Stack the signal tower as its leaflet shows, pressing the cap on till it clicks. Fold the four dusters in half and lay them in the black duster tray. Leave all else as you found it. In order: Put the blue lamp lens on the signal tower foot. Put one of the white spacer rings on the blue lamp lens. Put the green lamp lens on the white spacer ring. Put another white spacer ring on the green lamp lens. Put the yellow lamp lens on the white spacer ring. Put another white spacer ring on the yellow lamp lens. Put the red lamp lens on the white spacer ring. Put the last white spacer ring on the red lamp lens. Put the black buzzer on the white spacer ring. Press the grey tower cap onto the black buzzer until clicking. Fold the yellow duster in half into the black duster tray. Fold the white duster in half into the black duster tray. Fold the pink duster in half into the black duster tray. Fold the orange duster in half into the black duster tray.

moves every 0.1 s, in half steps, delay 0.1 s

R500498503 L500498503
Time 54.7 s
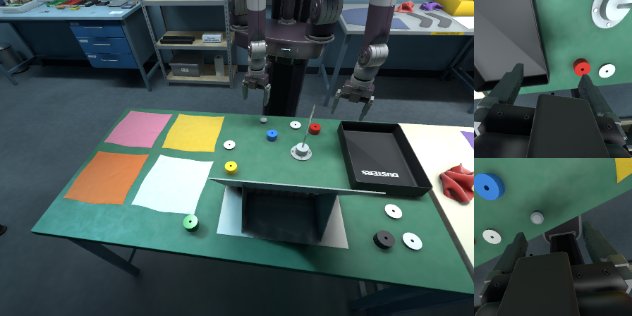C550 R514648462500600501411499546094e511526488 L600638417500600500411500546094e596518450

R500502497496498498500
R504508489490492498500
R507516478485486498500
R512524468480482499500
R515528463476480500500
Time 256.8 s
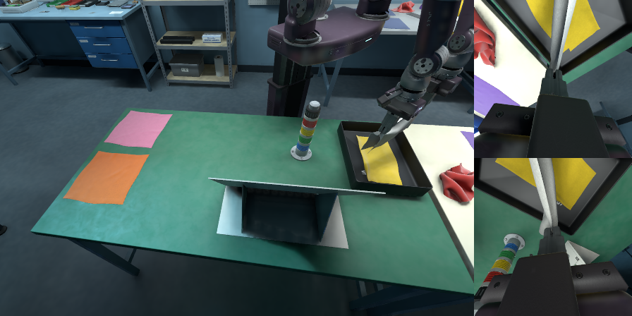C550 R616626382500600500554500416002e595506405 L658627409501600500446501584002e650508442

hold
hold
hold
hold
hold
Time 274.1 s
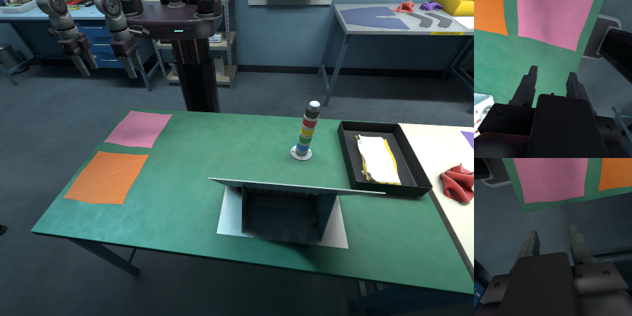C550 R342605462500600500486500401050e355489497 L392606455501600499514501599050e426498489

hold
R503520500 L503520500
R503546500500502500500 L502544496500502500500
R502568499 L502568493
R502584499500502500500 L501584492498502501500
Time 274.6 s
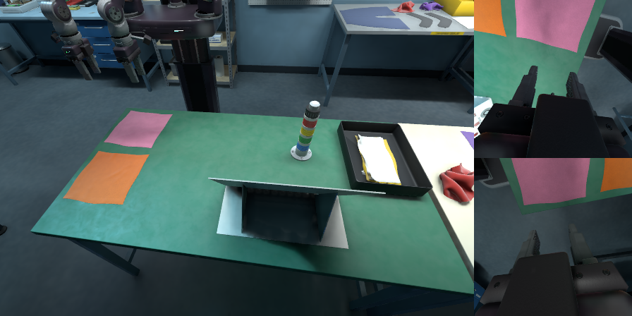C550 R342612461500600500485500401050e354492494 L392613454501600500514500599050e425501487

R503592497498502501500 L501592492498504501500
R504592499498504501500 L502592493
R504590502 L502590493498504501500
R503592500497502500500 L503590492
R502592499497502500500 L502592490498502501500
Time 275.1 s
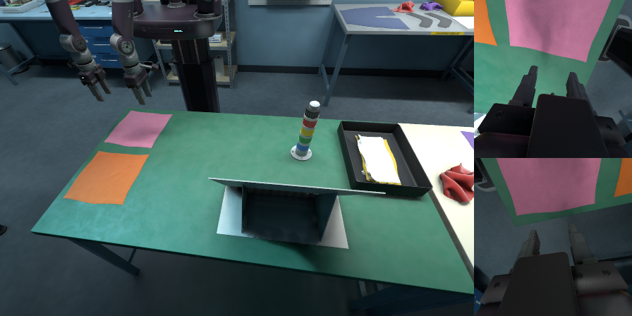C550 R342637461500600501483501402050e350511481 L392638451501600500517500598050e418519479

R502592499498504501500 L502592490498502501500
R503592500 L501592492498504501500
R504588499498502501500 L502588493498504501500
R503570500 L502570493
R502548499497502500500 L502546496
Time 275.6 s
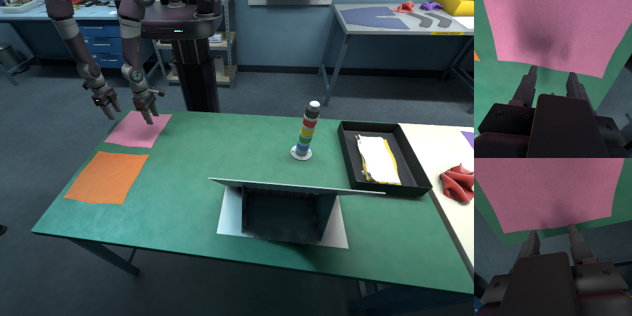C550 R343662460500600501480501402050e347534472 L392663449501600500520500598050e415541473

R501522502 L502522499
R501504502 L501506502498502501500
R501498502 L501498502
hold
hold
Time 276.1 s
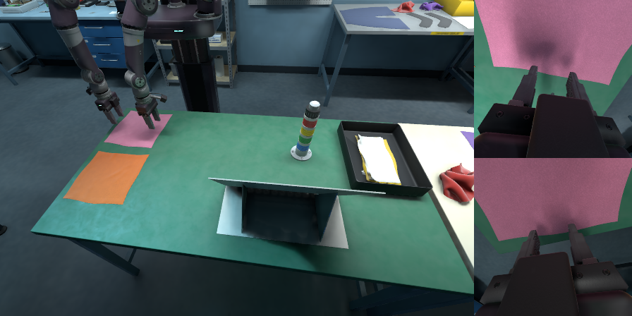C550 R342667460500600500480500402050e347541471 L392667448501600499521500598050e414548473

hold
hold
hold
R503498500
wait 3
R497508500 L502512506
R496520498 L504526507
R497526500 L501530504
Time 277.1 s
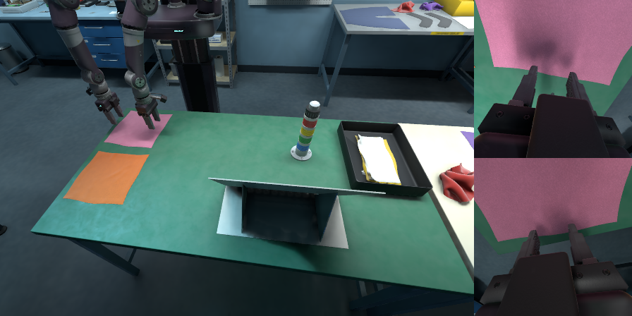C550 R342668459500600500480500402050e346542471 L392668449501600499521500598050e414549473

R500526500 L501528502
R501522502 L501522502
R503516503 L503516500
R503510503 L501512502
R503508500 L501510502
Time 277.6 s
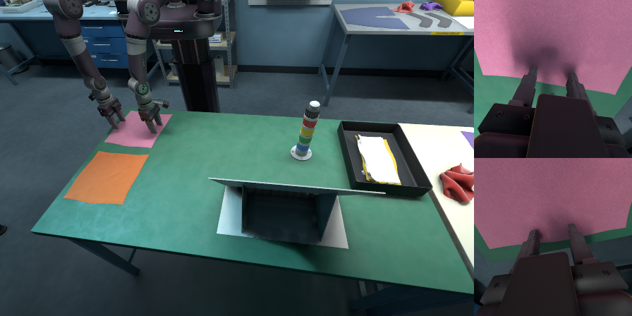C550 R342675459500600500480500402050e346548471 L392676449501600500521500598050e414556473

R503506500 L501506502
R501504502 L503504500
R501502502
L501504502500500500497
L501504502500500500496
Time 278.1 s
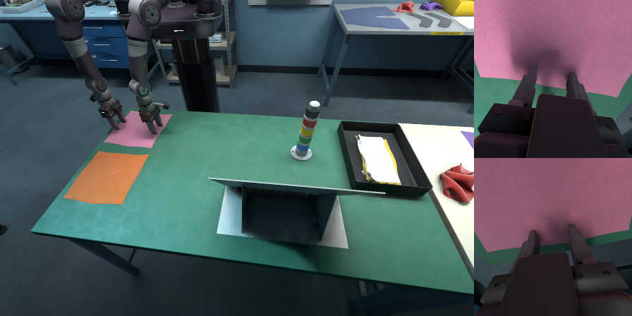C550 R342676459500600500480500402050e346550471 L392677449501600500521500598050e414557472

L503504500498500501490
L503504500498500501503
hold
hold
R501502502498500501496 L504504505500500500496
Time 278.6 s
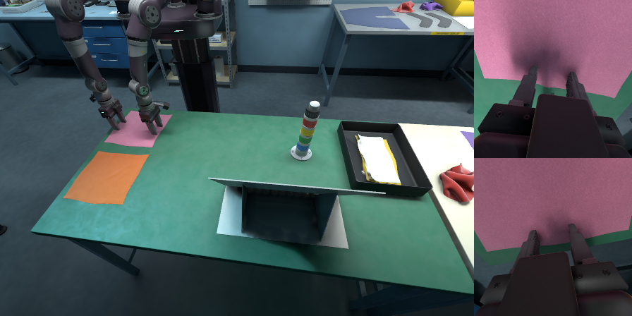C550 R342676459500600500480500402050e346550471 L392677449500600500521500598050e414557472

hold
hold
L504504502500500500497
hold
R502502499500500500497
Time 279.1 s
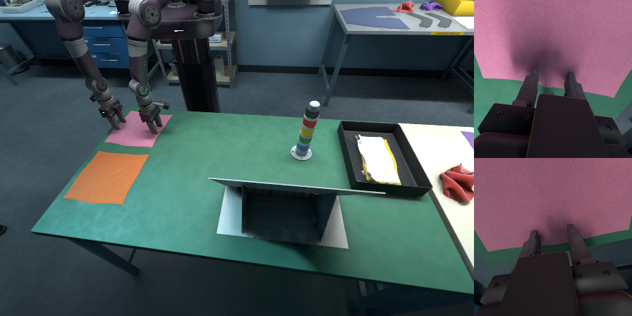C550 R342676459500600500480500402046e346550471 L392677449500600500520500598044e414557472

R502502499500500500509
hold
hold
R500502500498500501496 L503504500498500501497
hold
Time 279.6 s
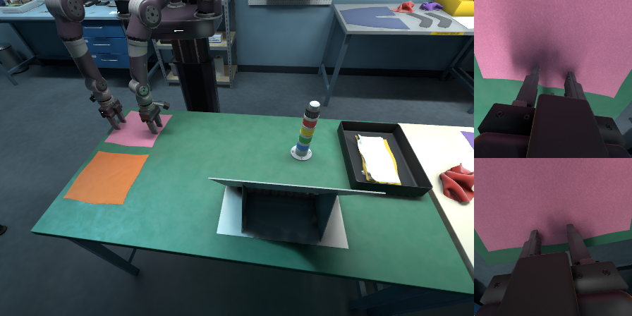C550 R342676459500600501480501402045e346550471 L392677449500600500520500598044e414557472

R502502499
L503504500499500498500
hold
hold
hold
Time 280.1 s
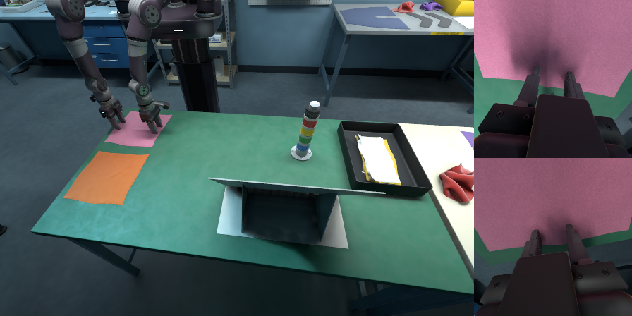C550 R342676459500600501480501402042e346550471 L392677449501600499520500598042e414557473

R502502499497500500496 L503504500498500501496
hold
hold
hold
R502502499500500500495 L503504500500500500495
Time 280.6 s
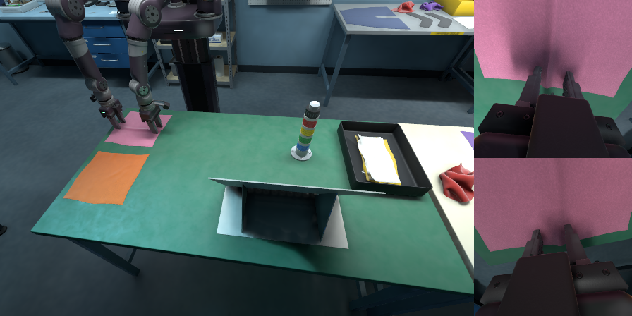C550 R342676459500600500480500402039e346550471 L392677449501600499520500598038e414557473

hold
hold
hold
R502502499497500500496 L502502499498500501496
hold
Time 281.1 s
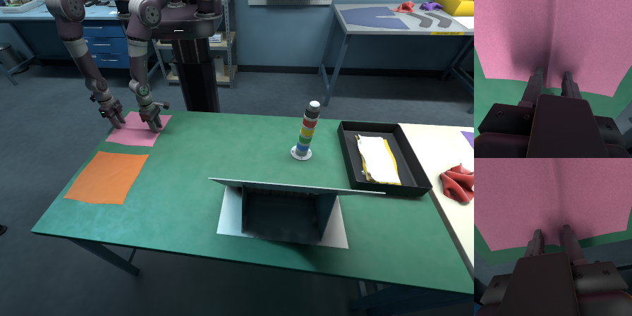C550 R342676459500600501480501402034e346550471 L392677449501600500520500598034e414557472

hold
hold
R502502499498500501495 L503504500500500500495
hold
hold
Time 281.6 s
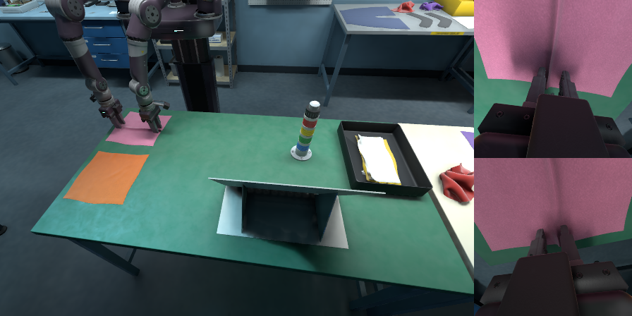C550 R342676459500600500480500402026e346550471 L392677449500600500520500598026e414557472

hold
R502502499500500500495 L501504502498500501496
hold
hold
hold
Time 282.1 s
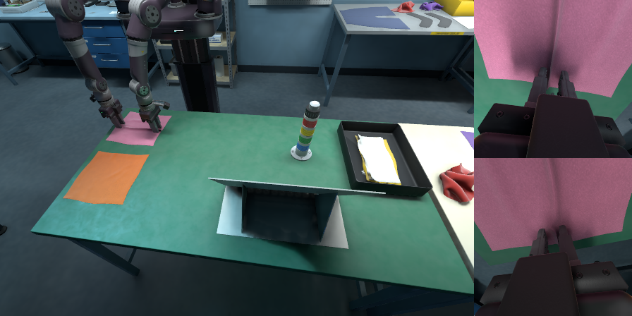C550 R342676459500600501480501402022e346550471 L392677449500600499520501598023e414557472

R500502500498500501496 L503504500500502500495
hold
hold
hold
R500502500500500500496 L501504502500500500496
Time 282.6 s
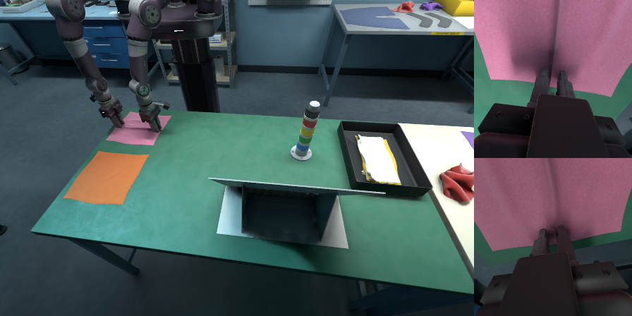C550 R342676459500600500480500402018e346550471 L392677449500600500521500598018e414557472

hold
hold
hold
R501502502498500501493 L501504502498500501493
R501502502498500501493 L501504502498500501493
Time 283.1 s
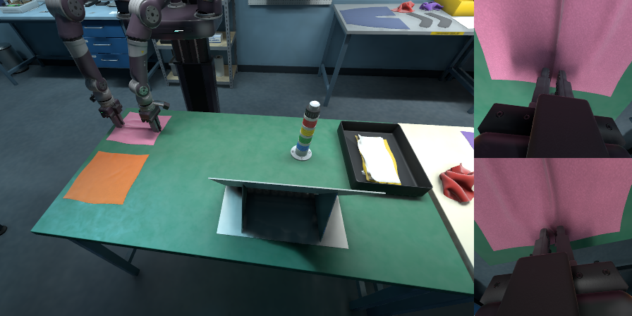C550 R342676459500600500480500402015e346550471 L392677449501600500521500598015e414557472

R501502502500500500495 L504504505500500500495
hold
hold
hold
hold
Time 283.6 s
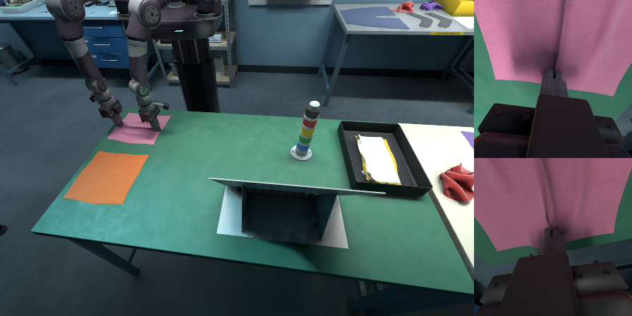C550 R342676459500600500480500402002e346550471 L392677449500600499521501598002e414557472

hold
R501484504 L504486505
R503464503 L505466506
R501444502 L503444503
R501432502 L504432505
R500428503 L503428503
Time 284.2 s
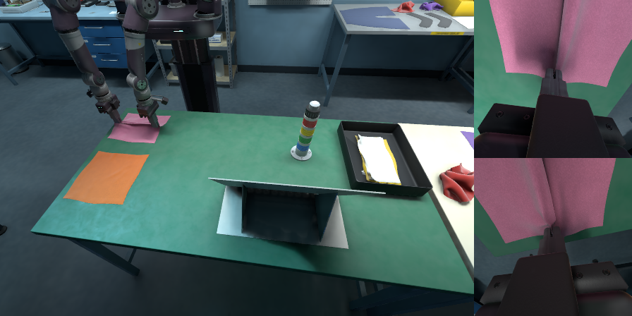C550 R342666459500600500480500402002e347540472 L392667449500600499521501598002e414546473

R501432502 L504432502
R501436502 L504438502
R503440500 L504444502502498499500
R506444492500498500500 L509446498
R511446485 L515446492499498498500
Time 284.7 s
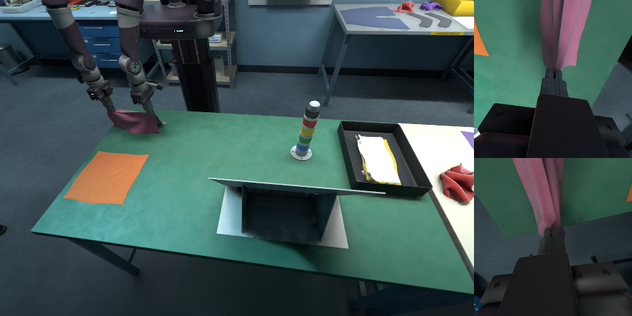C550 R342651459500600500480500402002e348527474 L392652449500600499520501598002e416534474

R517448477500498500500 L521448482499496498500
R525450471500496500500 L526452475
R531450462 L533454468502496499500
R536452456502498499500 L538454461
R540456449502496499500 L541456456500498500500
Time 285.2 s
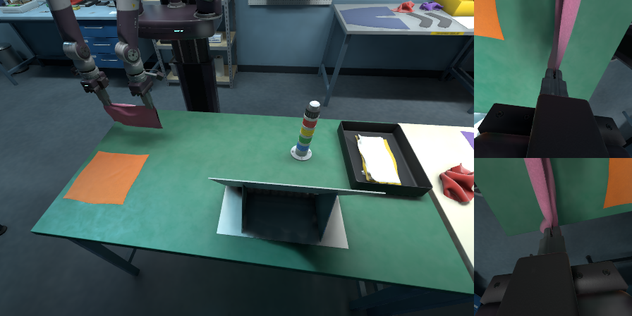C550 R348637451500600499483499402002e353516476 L398638442500600499517501599002e421523473

R544458443500496500500 L544458451500496500500
R548460439 L549462447
R548464439500498500500 L549466447499498498500
R540474452 L541474456499498498500
R529482464500498500500 L528482468499498498500
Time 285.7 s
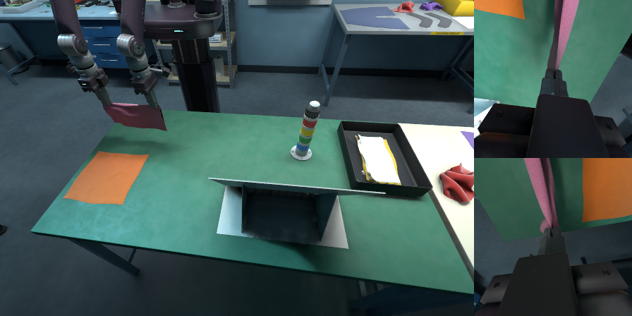C550 R359627435500600500486500401002e363512475 L410628428500600500515500599002e431517469

R514490483 L514492485
L506496498
hold
R500498503
R501498502
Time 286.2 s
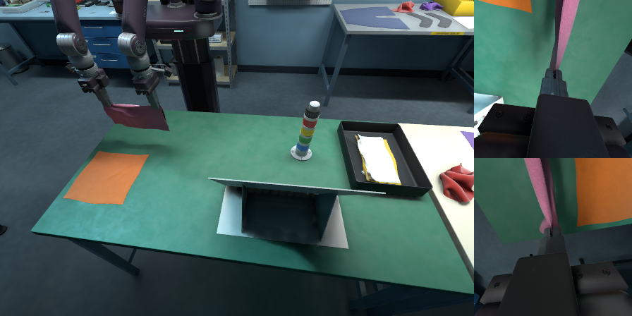C550 R362626431500600500486500401002e365513473 L413627425500600499514501599002e434517467

hold
hold
hold
B501501501
B503504503
B506510506
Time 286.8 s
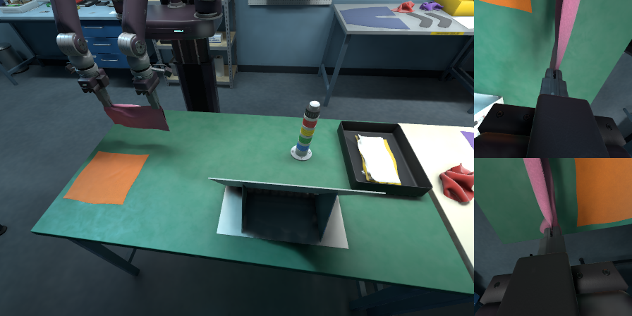C550 R362626431500600500486500401002e365513473 L413627425500600499514501599002e434517467

B510516510
B513521514
B516526517
B519531521
B523535524
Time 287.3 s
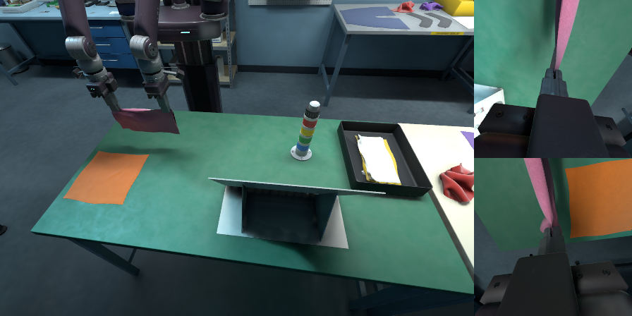C550 R376626422500600500490500400002e377513464 L427627417500600499510501600002e446517461

B525540527
B527545529
B530549532
B532552534
B533555537
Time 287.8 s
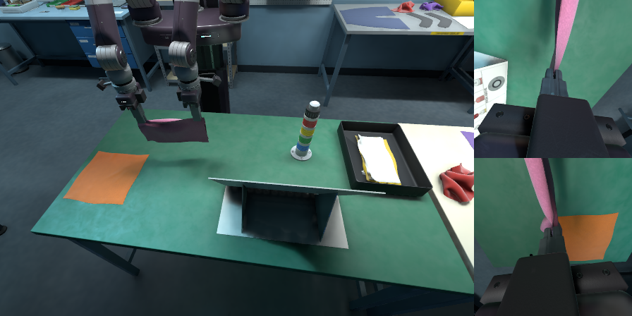C550 R415626399500600500502500400002e415513439 L466627401501600499498501600002e484517445

B534557538
B536559539
L503498503 B537561540
B538563542
B538563542
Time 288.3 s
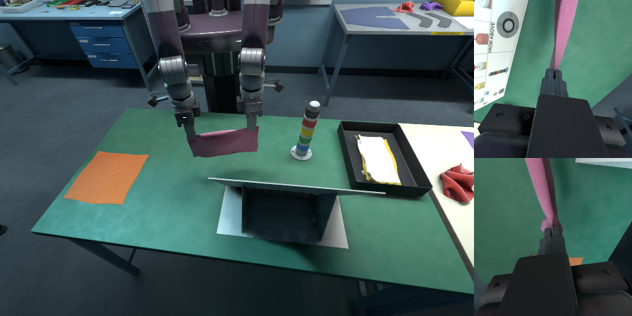C550 R461626380500600500515500401002e452513421 L511627388501600499485501599002e519517435

B538562541
B537562541
B536561540
B536560539
B535558538
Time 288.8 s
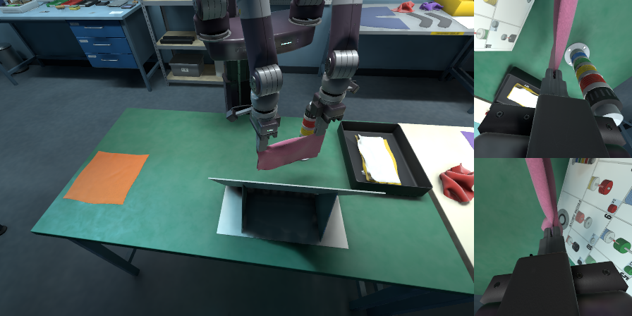C550 R519626364500600500531500405002e503513404 L567627381501600500470501595002e568517428

B533555537
B531552535
B530549532
B528544529
B525540527
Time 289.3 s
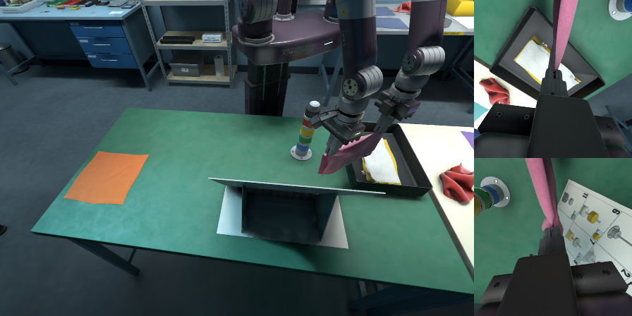C550 R570626359499600500543500410002e549513396 L616627382500600500457501590002e610517429

B522536524
B519531521
B517526518
B514521514
B510516510
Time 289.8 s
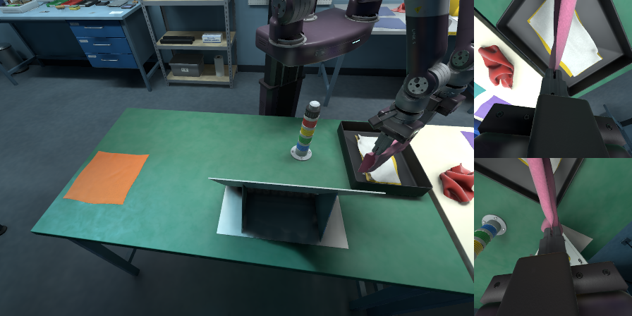C550 R603626359499600500551500414002e579513394 L647627386500600500449501586002e637517432

B506510507
B503504503
hold
hold
hold
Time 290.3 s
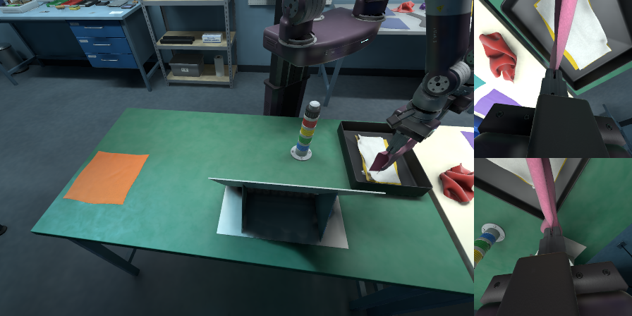C550 R612626360500600500553500415002e587513394 L655627387501600500447501585002e644517433

hold
hold
hold
hold
hold
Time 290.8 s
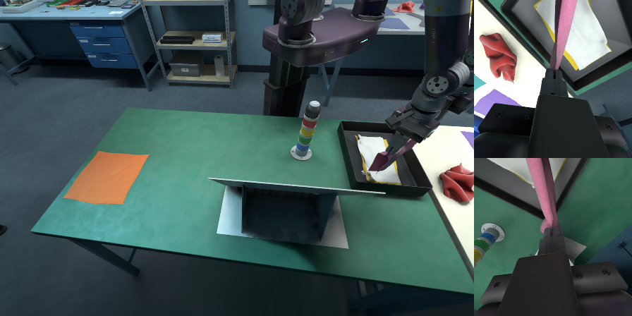C550 R612626359500600500553500415002e587513394 L654627387501600500447501585002e643517433

hold
hold
hold
hold
hold
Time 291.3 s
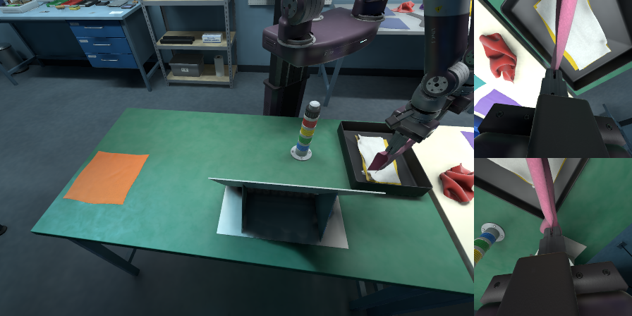C550 R611626359500600500553500415002e587513394 L654627387501600500447501585002e643517433

hold
hold
hold
hold
hold
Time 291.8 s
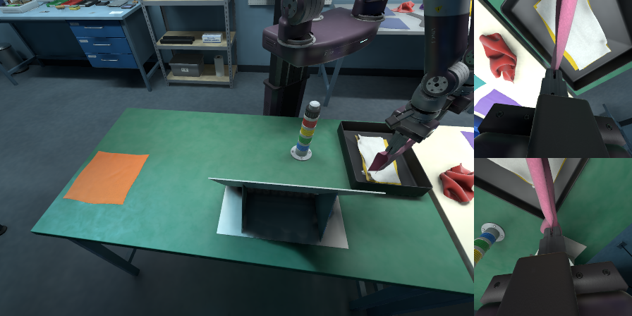C550 R611626359500600500553500415002e587513394 L654627387501600500447501585002e643517433

hold
hold
hold
hold
hold
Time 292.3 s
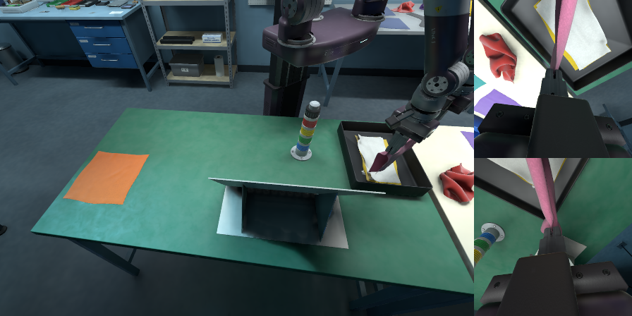C550 R611626359500600500553500415002e587513394 L654627387501600500447501585002e643517433

hold
hold
R511498506500494500500 L505498514500494500500
R523498512500486500500 L509498529500486500500
R534498515500480500500 L513500545500480500500
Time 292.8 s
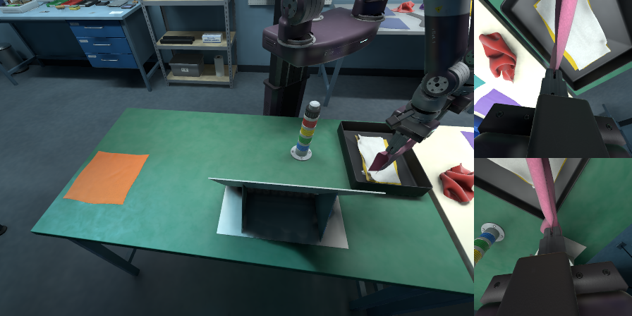C550 R612626360500600500554500416002e587513394 L655627388501600500446501584002e644516434

R541498517500476500500 L515500553500476500500
R544500517500474500500 L515500553500474500500
R546500516499472498500 L512500550500472500500
R546500513499472498500 L508500546503472500500
R545500512500472500500 L506500543503472500500
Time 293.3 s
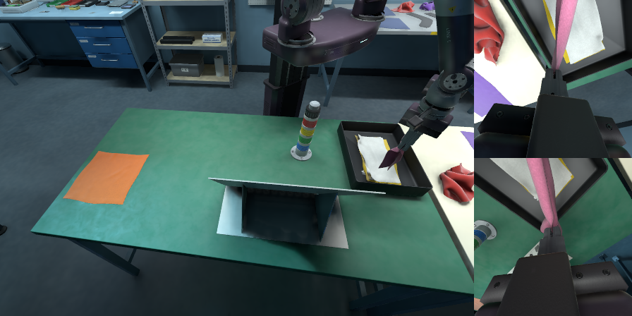C550 R623626363499600500572501430002e593516397 L659627400501600499428501570002e647511439

R542502511500472500500 L504502539500472500500
R542502511499474498500 L503502537500474500500
R540502510499474498500 L501502534502474499500
R539502508500472500500 L499502530500474500500
R538502504499472498500 L495504525500474500500
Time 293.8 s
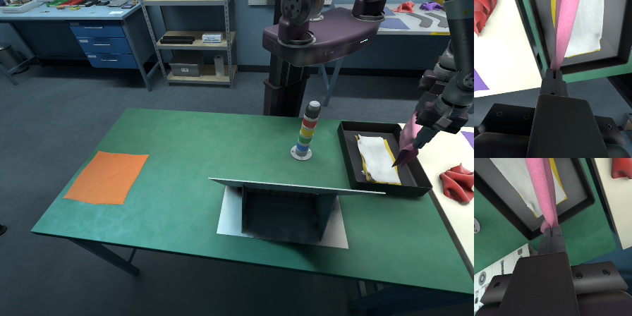C550 R635627366499600500587501451002e600520400 L660628410501600499413501549002e648509443

R538504504499474498500 L493504522500472500500
R535504504502474499500 L490504519500472500500
R534504502502474499500 L489506515500474500500
R530508501499476498500 L491508511501476502500
R526514499499480498500 L492512507501480502500
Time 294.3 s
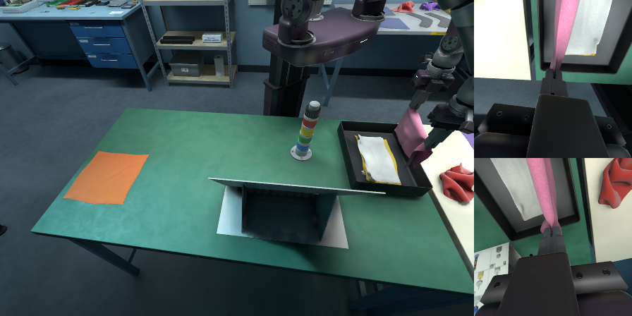C550 R646629367499600501597501474002e605527401 L658629416501600499403501525002e648508444

R518534500499488498500 L500532503500490500500
R511552501 L503552500
R504550499 L504552499
R502538499 L503540500
R498520501 L500518503
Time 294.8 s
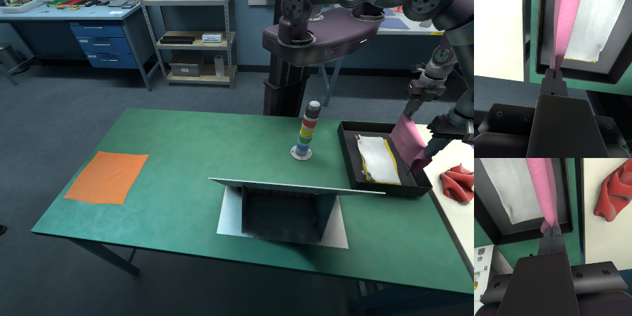C550 R651639366499600500599501484002e608538400 L659639416500600500401500517002e650516440

L498504501
L498498501
hold
L498498501500498500500
hold
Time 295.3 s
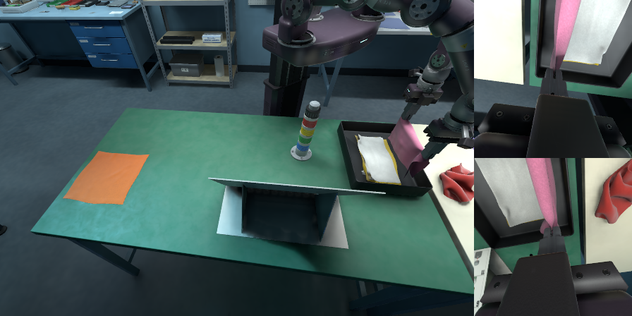C550 R651641366500600500599500484002e608540400 L659642416501600500401501517002e650519439

R497498500
R497498500
hold
hold
hold
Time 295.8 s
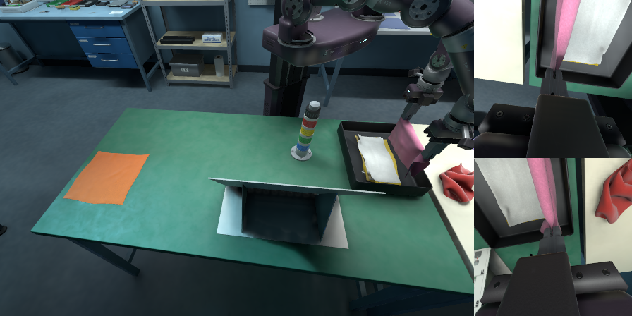C550 R651641366500600500599500484002e608540400 L659642416500600500401500516002e650519439

hold
hold
R494506502 L494506502
R489516502 L489516502
R481524503 L483524502
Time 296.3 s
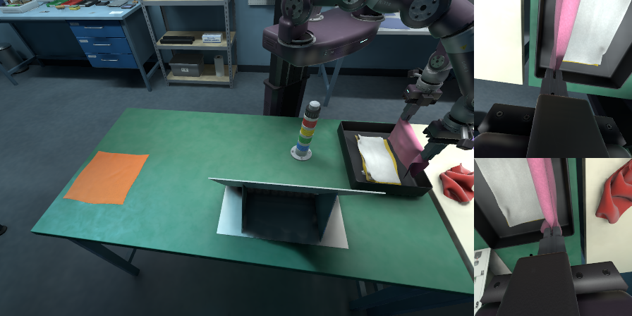C550 R650643366500600500599500484002e608540400 L658643416500600500401500516002e650519439

R477528504 L480528504
R474528504 L476528505
R471524507 L470526505
R468522506 L467522505
R466522506 L466522506
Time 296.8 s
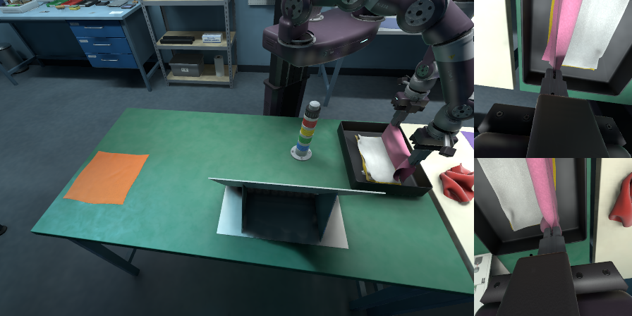C550 R644650367500600500599500484002e607543399 L652651417501600500401501516002e647525436

R467522505 L468524506
R470522505 L470524505
R468524506 L468524506
R468524506 L470522505
R470524505 L468524506
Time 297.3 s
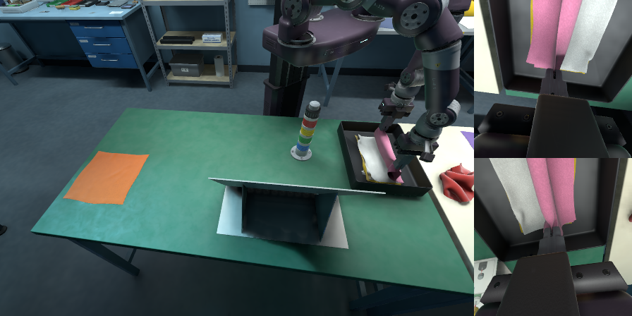C550 R635657368500600500599500484002e604544397 L644658418501600500401501516002e641531433

R470524505 L470524505
R468524506 L470524505
R468524506 L470524505
R470524505 L470526508
R470524505 L470526508
